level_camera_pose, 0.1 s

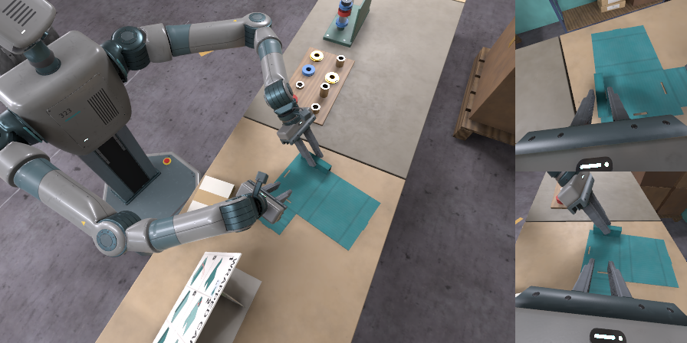R 38 890 406, 44 71 55, 77 2 -63, 32. L 154 934 539, 48 79 -40, -63 -1 -77, 32. Base. Camera 1855, -4 88 47, 100 4 0
R509723352544571555577502437032 L539734385548579460437499423032 B500500500

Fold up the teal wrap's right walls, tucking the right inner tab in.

R507722348553571546562504422032 L538725383545578457431499427032
